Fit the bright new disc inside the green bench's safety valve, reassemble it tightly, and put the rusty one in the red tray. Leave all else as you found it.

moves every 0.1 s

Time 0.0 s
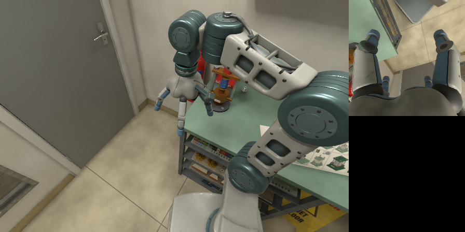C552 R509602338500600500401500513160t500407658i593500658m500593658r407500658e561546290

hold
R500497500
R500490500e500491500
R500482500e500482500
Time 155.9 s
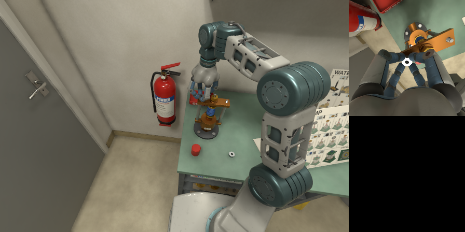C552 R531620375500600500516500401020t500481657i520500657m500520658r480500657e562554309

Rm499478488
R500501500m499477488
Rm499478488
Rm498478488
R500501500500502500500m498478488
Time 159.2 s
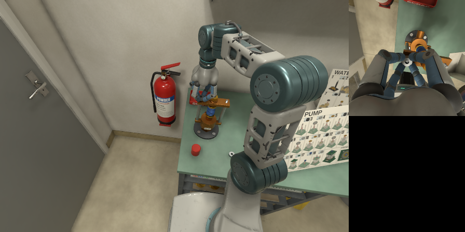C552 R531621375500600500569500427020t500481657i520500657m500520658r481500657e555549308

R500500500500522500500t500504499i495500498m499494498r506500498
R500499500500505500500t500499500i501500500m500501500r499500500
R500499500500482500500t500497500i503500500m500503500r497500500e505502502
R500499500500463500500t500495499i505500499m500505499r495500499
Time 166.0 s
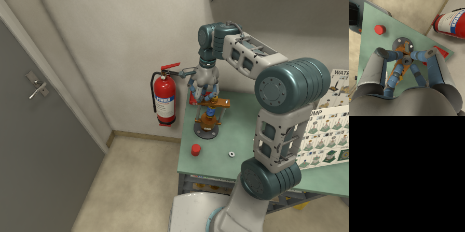C552 R531621375500600500535500594033t500474658i526500658m500526658r474500657e559551309

R500500500500440500500
R500500500499440500500
R500500500499440500500
R500500500500440500500
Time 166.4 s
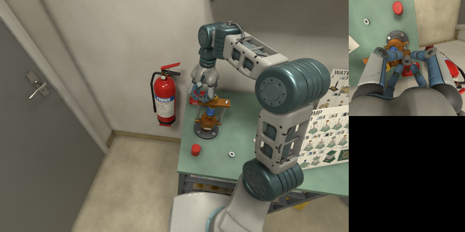C552 R531621375500600500449500586034t500473657i526500658m500526658r474500657e560552309

R500500500500440500500
R500500500500440500500
R500500500500440500500
R500499500500440500500
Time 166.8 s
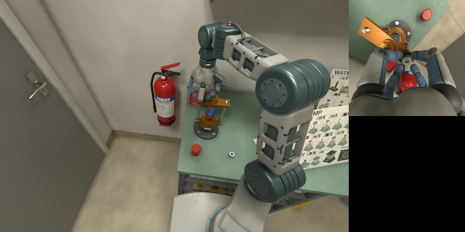C552 R531621375500600500401500514034t500473657i526500658m500526658r474500657e560552309

R500499500500440500500
R500500500500440500500e503504500
R500501500500441500500t500504500i495500500m500495500r505500500
R500503499500446500500
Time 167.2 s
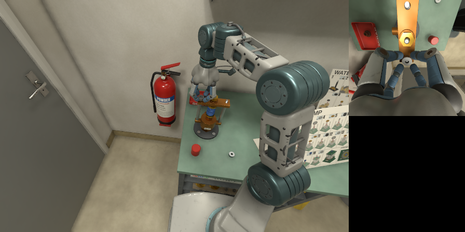C552 R531621375500600500426500432030t500475657i524500658m500524658r476500658e561553310

R499505500500454500500t500505500i494500500m500495500r505500500
R500504500500473500500t500505500i494500500m500495500r505500500
R501501500501490500500t500499500i499500499m500497500r505500500
Rt500502499i494500497m500495498r505500498
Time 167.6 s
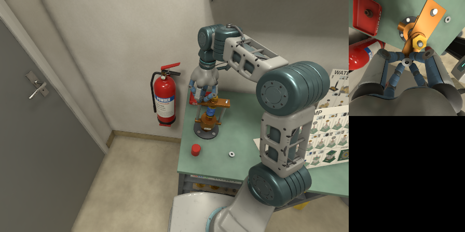C552 R531622375500600500454501411025t500478658i522500658m500521658r479500658e561553310

Rt500508496i486500493m500487493r513500493
R500500500500504500500t500510496i483500492m500484492r515500492
R500500500500520500500t500509496
R500500500500537500500
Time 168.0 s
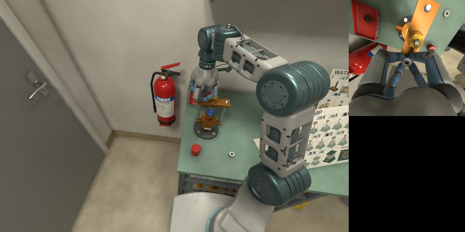C552 R531622375500600500443501418021t500479657i521500658m500520657r480500657e561553309

R500500500500550500500t500509496i483500492m500485492r515500492
R500500500500557500500t500510495i481500491m500482491r517500491
R500500500500560500500t500512494i480500489m500481489r519500489
R500500500500560500500i479500489m500480489r520500489
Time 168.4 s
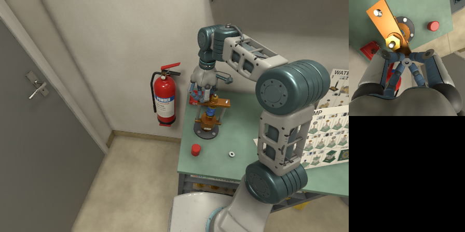C552 R531622375501600500400501495021t500480657i520500657m500519657r481500657e560552309

R500500500500560500500
R500499500500560501500e501500501
R500499500500560501500
R500500500500560500500
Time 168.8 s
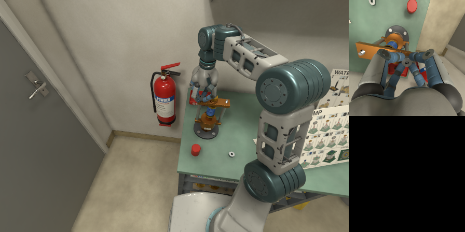C552 R531623375500600500434500575021t500480656i520500657m500519657r481500657e560552309

R500500500500560500500
R500499500500560500500
R500499500500560500500
R500500500500561500500e501500500
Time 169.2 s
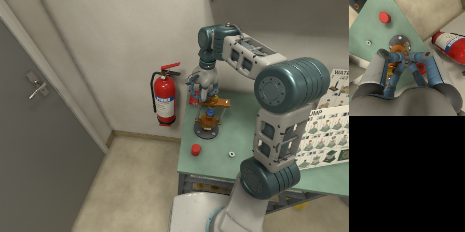C552 R531623375500600500517500599021t500480656i520500657m500519657r481500657e559551309

R500500500500561500500
R500499500500560500500
R499500500500560500500
R499500500501560500500
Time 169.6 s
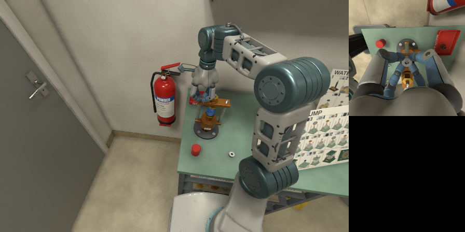C552 R531623375500600500588500548021t500480656i520500657m500520657r480500657e559551309

R500500500500560500500
R500500500500560500500
R500500500500560500500
R500500500500560500500e498500500
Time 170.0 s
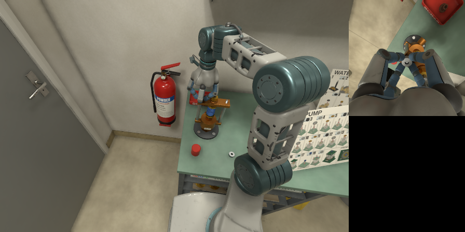C552 R531623375500600500593500462021t500480656i520500657m500520657r480500657e557550308

R500500500500555500500
R500500500500546500500t500509496i484500492m500484492r516500492
R500499501500527500500t500503499i495500498m500495498r506500498
R500498501500507500500t500499500i501500500m500501500r499500500
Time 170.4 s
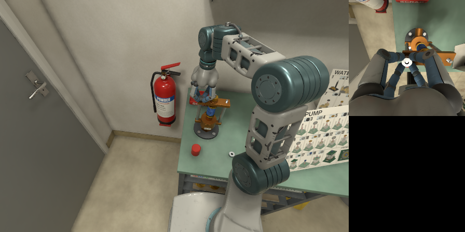C552 R531622375500600500560500420022t500479657i521500658m500521658r480500658e556549308

R500496500500483500500t500497500i503500500m500503500r497500500
R500494500500463500500t500496499i504500499m500504499r496500499
R500496500500450500500
R500499500500443500500t500499500i503500500r497500500
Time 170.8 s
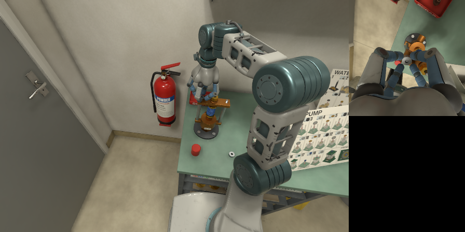C552 R531621375500600500594500465030t500475656i525500657m500525657r476500657e557549308

R500500500500440500500t500499501m500502500
R500500500500440500500t500499501
R500500500500440500500m500501501e505504503
R500500500500440500500r499500500
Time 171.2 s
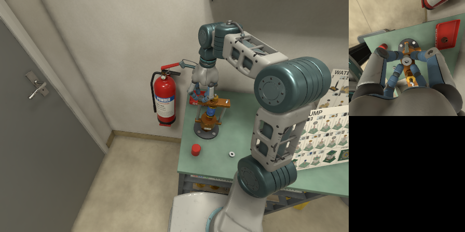C552 R531621375500600500591500542033t500475657i526500657m500526657r475500657e558550308

R501500500500440500500t500499500
R500500500500440500500
R500500500499440500500
R500500500500440500500
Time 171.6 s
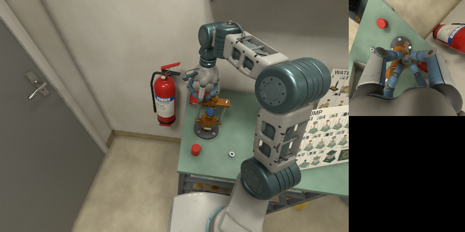C552 R531621375500600500514500599034t500474657i526500657m500526658r474500657e559551309

R500500500500440500500
R500500499500440500500
R500500500500440500500
R500500500500440500500
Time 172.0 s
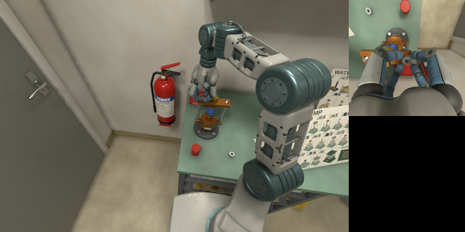C552 R531621375500600500431500573034t500474657i526500657m500526658r474500657e560552309

R500500500500439500500
R500500500500440500500
R500500500500440500500
R500500500501440500500
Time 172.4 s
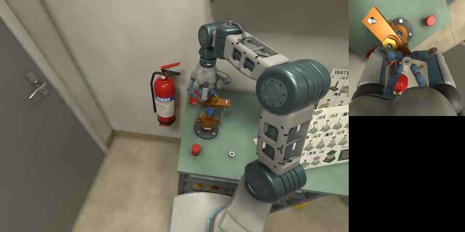C552 R531621375500600500400500491034t500474657i526500657m500526658r474500657e560552309

R500500500501440500500
R500500500500441500500t500504500i496500500m500494499r504500500
R500503500500446500500
R500505500500454500500t500504500i495500500m500495500r504500500
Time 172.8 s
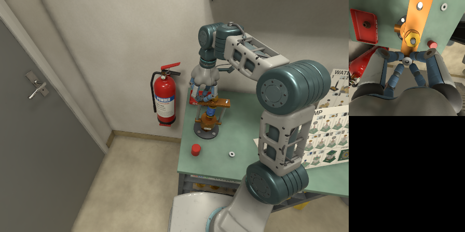C552 R531622375500600500439500420026t500477657i523500657m500522657r477500657e561553309

R500503500500473500500t500504500i495500500m500496500r505500500
R500501500501490500500t500504500i501500500m500501500
Rt500502499i496500498m500496498r503500498
Rt500506497i487500494m500487494r510500495
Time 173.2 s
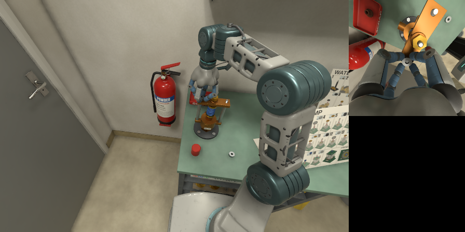C552 R531622375500600501454500411024t500479658i522500658m500522658r479500658e561553309

R500500500499504500500t500511494i480500490m500480490r517500491e502503502
R500500500500520500500t500515492i475500486m500475486r523500487e501503502
R500500500500537500500t500515492i475500486m500475486r524500487
R500500500500550500500t500516491i474500484m500473484r525500485
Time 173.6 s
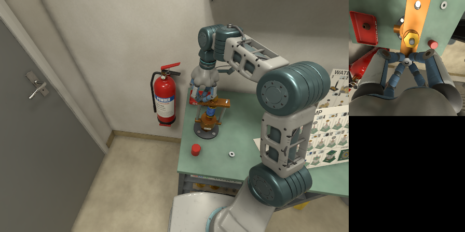C552 R531622375500600500430500428021t500480656i520500657m500520657r480500657e561554310

R500500500500557500500t500518490i470500482m500470482r528500483
R500499500500560500500t500520489i467500479m500467479r531500480
R500499500500560500500t500521488i466500477m500466477r532500478
R500499500500560500500
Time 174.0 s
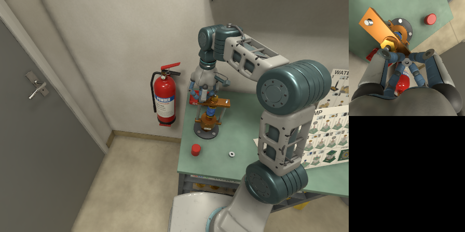C552 R531622375500600500402500517020t500480656i520500657m500519657r481500656e561552309

R500499500500560500500
R500499500500560500500
R500499500500560500500e500501502
R500499500500560500500
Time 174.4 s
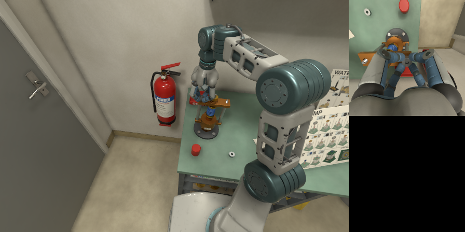C552 R531623375500600500452500588020t500480656i520500657m500519657r481500656e560552309

R500499500500560500500
R500499500500561500500
R500499500500561500500
R500499500500560501500
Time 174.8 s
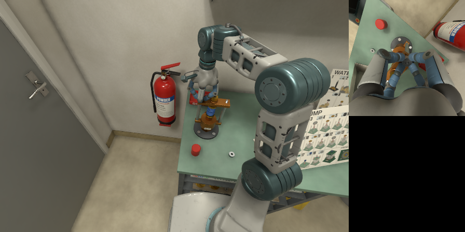C552 R531623375500600500539500592020t500480656i520500657m500519657r481500656e559551309

R500499500500560501500
R500499500500560500500
R500499500500560500500
R500499500500560500500
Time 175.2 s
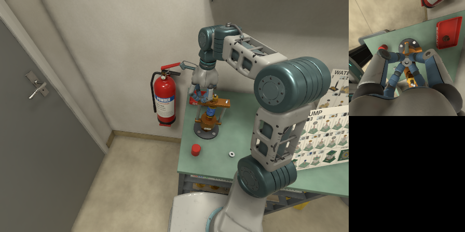C552 R531623375500600500596500528020t500480656i520500657m500519657r481500656e558550309

R500499500500560500500e499500500
R500499500500560500500
R500499500500559500500
R500499500500555500500
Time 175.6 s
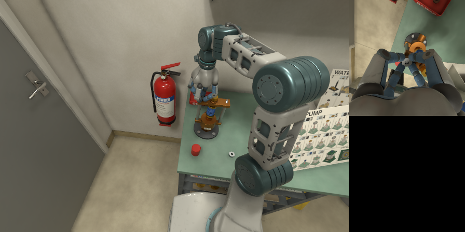C552 R531623375500600500583500444020t500481656i520500656m500519657r481500656e557550308

R500499500500546500500t500516491i474501484m501473484r525501485
R500499500500527500500t500505498i491500496m500490496r509500496
R500498500500507500500t500499500i501500500m500501500r499500500
R500495500500483500500t500497500i503500500m500503500r497500500
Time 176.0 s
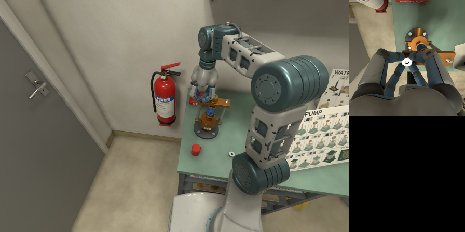C552 R531622375500600500563500422024t500479656i522500657m500522657r479500657e556549308

R500494500500463500500m500503499
R500496500500450500500i502500499r498500499
R500499500500443500500t500499500i502500500m500502500r498500500
R500500500500440500500t500498501i503500501m500502501r497500501e507503502
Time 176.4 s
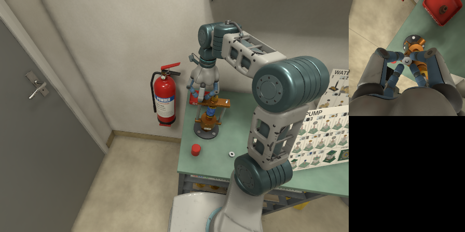C552 R531621375500600500599500487028t500477656i524500657m500524657r476500656e557550308

R500500500500440501500t500497501m500502501
R501500499500440501500
R500500500500440500500m500502500
R500500500500439500500i501500500r499500500
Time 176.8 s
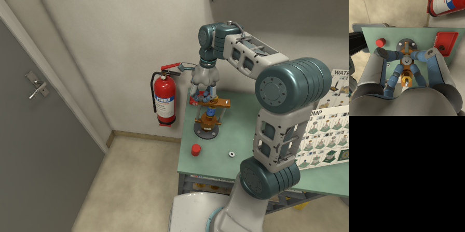C552 R531621375500600500572500569033t500474657i526500657m500526657r475500657e559551309

R500500500500440500500m500501500
R500500500500440500500
R500500500500440500500
R500500500500440500500
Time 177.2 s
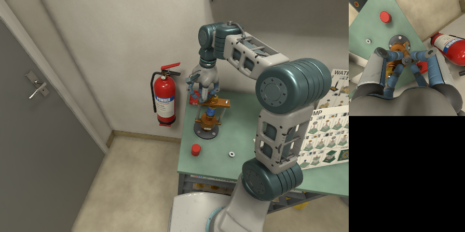C552 R531621375500600500502500600033t500474657i526500657m500526657r474500657e560551309

R500500500500440500500
R500500500500440500500
R500500500500440500500
R500500500500440500500
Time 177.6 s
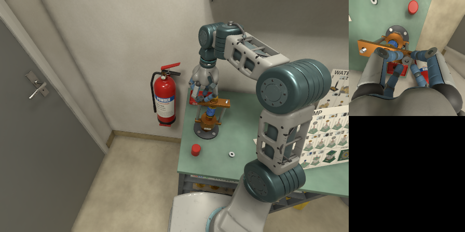C552 R531621375500600500417500555033t500474657i526500657m500526657r474500657e560552309

R500500500500440500500
R500500500501440500500
R500500500501440500500
R500500500500440499500e501505500
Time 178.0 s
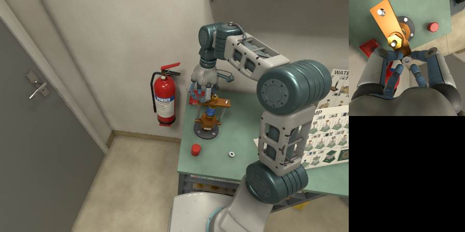C552 R531621375500600500405500469033t500474657i526500657m500526657r474500657e561552309

R500500500500441499500t500504500i495500500m500495500r504500500
R500502500500446500500
R500504500500454500500t500504500i495500500m500495500r504500500
R500504500500473500500t500504500i495500500m500495500r505500500
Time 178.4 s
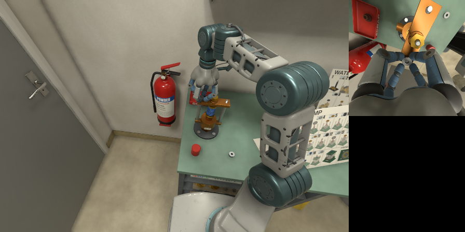C552 R531622375500600500450500413025t500478657i522500658m500522658r478500657e561554310

R500502500500490500500t500502500i499500500m500500501
Rt500501500i498500499m500498499r501500500
Rt500509495i484500492m500484492r514500493
R500501500500504500500t500518490i471500483m500471483r527500484
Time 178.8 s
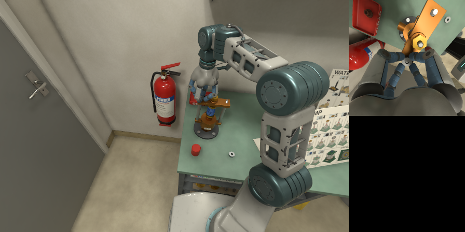C552 R531622375500600500453500412022t500480657i520500657m500521657r480500657e561554310

R500500500500520500500t500520489i469500481m500469481r530500481
R500500500500537500500t500515492i475500485m500474485r524500486
R500500500500550500500t500516492i473500484m500473484r526500485
R500499500500557500500t500518490i470500481m500470481r529500482
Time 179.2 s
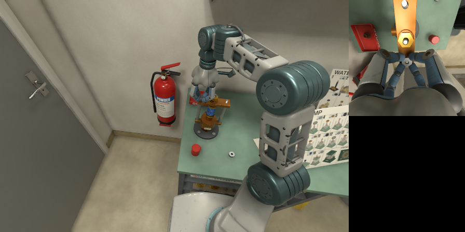C552 R531622375500600500412500452021t500481656i520500657m500520657r480500657e561553310

R499500500500560500500t500520488i467500478m500466478r532500479
R499500500500560500500t500521488i465500477m500465477r533500478e501501500
R499499500500560500500
R500499500500560500500
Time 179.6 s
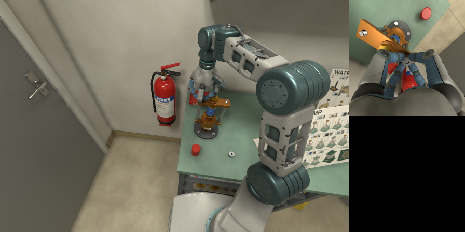C552 R531623375500600500408500539020t500481656i520500657m500520657r480500657e561553310

R500499500500560500500
R500499500500560500500
R500499500500560500500
R500499500500561500500
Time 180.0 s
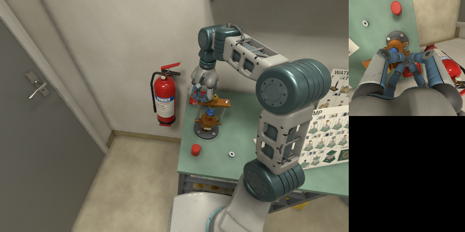C552 R531623375500600500473500596020t500481656i519500657m500520657r480500657e560552309

R500499500500561500500
R500499500500560500500e500501501
R500499500500560500500
R500499500500560500500
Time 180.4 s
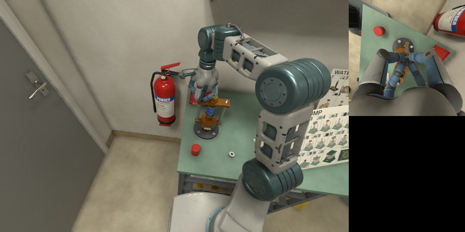C552 R531623375500600500558500581020t500481656i519500657m500520657r480500657e560551309

R500500500500560500500
R500499500500560500500
R500499500500560500500
R500499500500560500500
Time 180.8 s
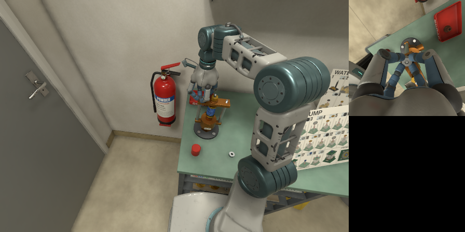C552 R531623375500600500600500506020t500481656i519500657m500520657r480500657e558550309

R500499500500561500500
R500500500500560500500t500519490i470500481m500469480r530500481
R500500500500555500500t500521488i467500478m500466477r533500477e500499499
R500500500500547500500
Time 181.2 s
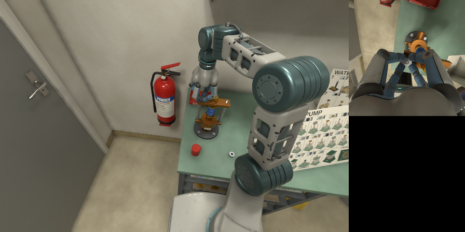C552 R531623375500600500572500430020t500481656i519500657m500519657r480500657e557550308

R500500500500528500500
R500499500500511500500
hold
hold
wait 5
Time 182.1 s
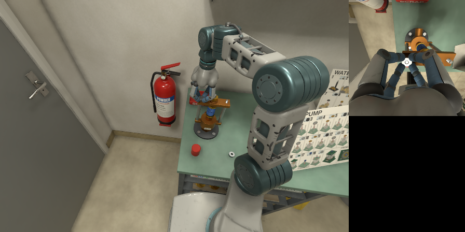C552 R531623375500600500560500420020t500481656i519500657m500519657r480500656e557550308

R500498500t500511495i482500490m500481490r518500490
Rt500501500i501500500m500501500r501500500
Rt500498500i502500500m500502500r498500500
Rt500496500i504500500m500504500r496500500
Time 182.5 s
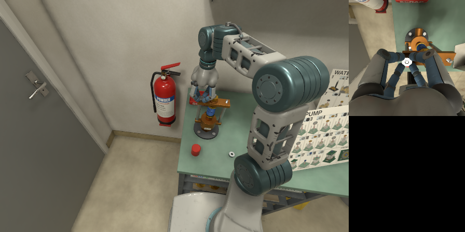C552 R531622375500600500560500420024t500479657i521500657m500522658r478500657e557550308

Rt500494500i507500500m500506500r494500500
Rt500493501m500506500r494500500
Rt500496501
Rm500502500
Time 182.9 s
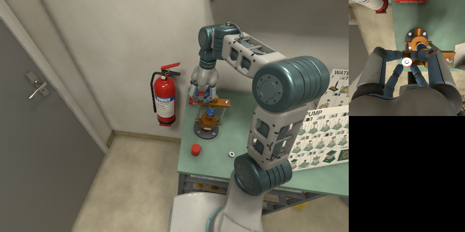C552 R531622375500600500559500419036t500473657i527500657m500527657r473500657e557550308

hold
hold
R500501500
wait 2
Rt500499500
R500496499500499500500t500496500i503500500m500503500r497500500
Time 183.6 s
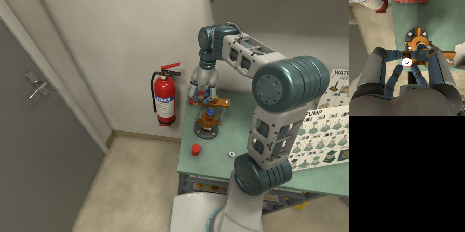C552 R531623375500600500559500419038t500472657i528500657m500528657r472500657e557550308

R500491499500498500500
R499487495500493500500t500498500
R498485486500484500500
R500489473500473500500
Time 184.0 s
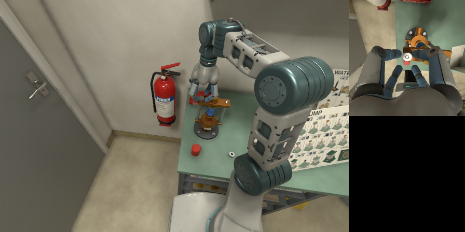C552 R531618373500600500565500424044t500468657i531500657m500531658r469500657e558549305

R503498462500462500500
R509509459500453500500
R517519463500449500500
R523526469499447500500
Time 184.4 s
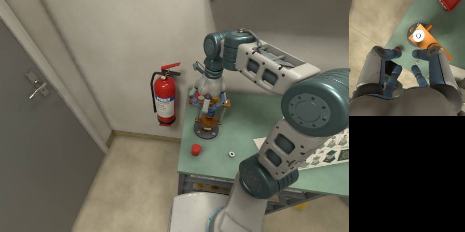C552 R535621356500600501599500484044t500469657i531500657m500531658r469500657e566547292

R526529476499446500500
R528529481499446500500
R529530483500446500500
R529530483500445500500
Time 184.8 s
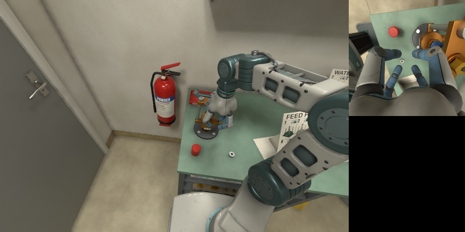C552 R546634347500600500580500560044t500469657i531500657m500531658r469500657e573546284

R528531484500445500500
R529532485499446500500
R530533484500446500500
R531534483500446500500
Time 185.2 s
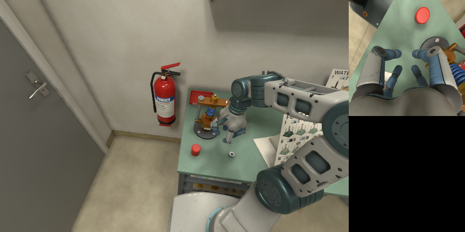C552 R559648340500600500511500599044t500469657i531500657m500531658r469500657e578546280

R531536483500447500500
R528534485500454499500
R523528488500465499500e508505504
R514518492500478500500
